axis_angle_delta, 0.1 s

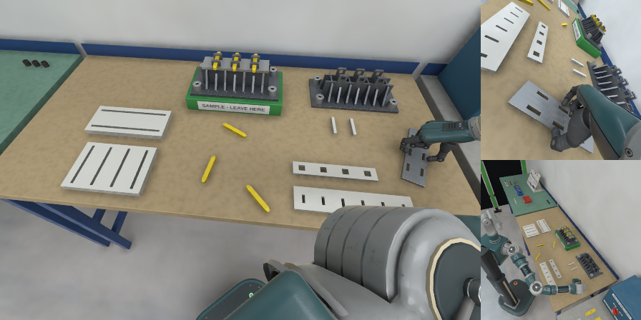R 120 -682 8, -1 -3 -100, 90 44 -2, 32, tips 15 15 114, 16 78 114, 6 45 63, -10 42 56, -22 41 51. Base. Head -35 56. Camera 107 -46 542, 46 -32 -83, -57 -82 0

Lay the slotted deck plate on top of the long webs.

position: -0.1 0.0 0.5; rotation: -0.91 -0.22 -0.34 0.1; gripper: 1.6; thumb: 0.2 2.2 -0.5; index: 0.2 -2.0 -0.6; middle: 0.0 -0.1 0.1; ring: 0.0 0.0 0.0; little: 0.1 0.0 0.0
base: 0.0 0.0 0.0
